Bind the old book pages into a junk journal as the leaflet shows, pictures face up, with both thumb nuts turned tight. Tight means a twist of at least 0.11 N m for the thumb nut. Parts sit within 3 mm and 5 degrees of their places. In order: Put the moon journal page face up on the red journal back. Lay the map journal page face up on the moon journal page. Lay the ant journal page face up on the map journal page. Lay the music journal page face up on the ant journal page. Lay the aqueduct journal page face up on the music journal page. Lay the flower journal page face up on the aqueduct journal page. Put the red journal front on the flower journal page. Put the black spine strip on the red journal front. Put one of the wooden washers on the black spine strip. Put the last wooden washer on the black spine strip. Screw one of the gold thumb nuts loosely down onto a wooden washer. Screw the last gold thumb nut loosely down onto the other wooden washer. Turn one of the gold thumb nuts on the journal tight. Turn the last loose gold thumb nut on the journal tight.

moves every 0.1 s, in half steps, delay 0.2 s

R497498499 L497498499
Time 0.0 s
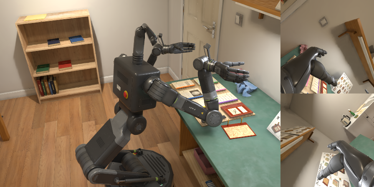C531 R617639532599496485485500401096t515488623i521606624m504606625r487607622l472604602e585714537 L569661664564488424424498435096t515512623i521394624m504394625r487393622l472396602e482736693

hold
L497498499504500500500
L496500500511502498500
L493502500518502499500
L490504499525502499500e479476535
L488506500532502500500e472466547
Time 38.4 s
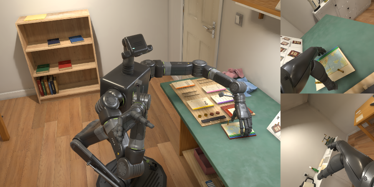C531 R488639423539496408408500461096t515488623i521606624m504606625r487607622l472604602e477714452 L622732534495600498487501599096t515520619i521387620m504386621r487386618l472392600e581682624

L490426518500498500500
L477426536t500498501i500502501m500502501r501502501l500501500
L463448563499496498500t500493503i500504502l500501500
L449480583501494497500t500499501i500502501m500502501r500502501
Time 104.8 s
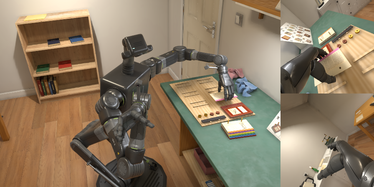C531 R489639423539496408408500461096t515488623i521606624m504606625r487607622l472604602e477714452 L618719594499600499479501598084t515502625i521402626m504404625r487405621l473407608e560676672

L503498390500504500500
L504498391498504501500
L504496389498506501500
L503498390e542496410
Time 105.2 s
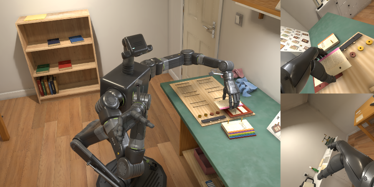C531 R489639423539496408408500461096t515488623i521606624m504606625r487607622l472604602e477714452 L619719575498600499482501598084t515502625i521402626m504404625r487405621l473407608e568678661

L503498390500504500500e535494410
L504498396499504498500e530496408
L503498403499504498500e523500412
L500496426
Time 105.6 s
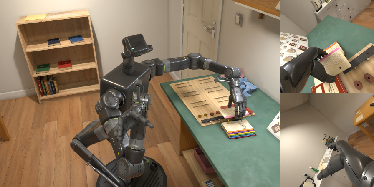C531 R488639423539496408408500461096t515488623i521606624m504606625r487607622l472604602e477714452 L621719550497600499485501599084t515502625i521402626m504404625r487405621l473407608e579677639

L498498450500502500500
L501496474
L500496488
L500496496
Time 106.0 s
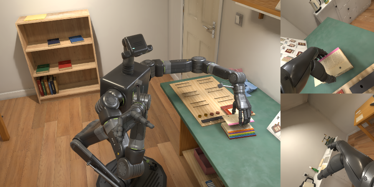C531 R488639423539496408408500461096t515488623i521606624m504606625r487607622l472604602e477714452 L621719538497600499487501599084t515502625i521402626m504404625r487405621l473407608e581677629

hold
L498498501
hold
hold
hold
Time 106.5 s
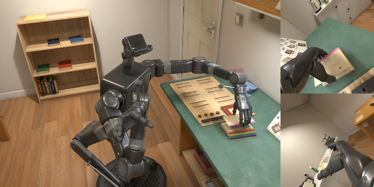C531 R488639423539496408408500461096t515488623i521606624m504606625r487607622l472604602e477714452 L622719537497600499487501599084t515502625i521402626m504404625r487405621l473407608e581677627

hold
hold
hold
L498498504
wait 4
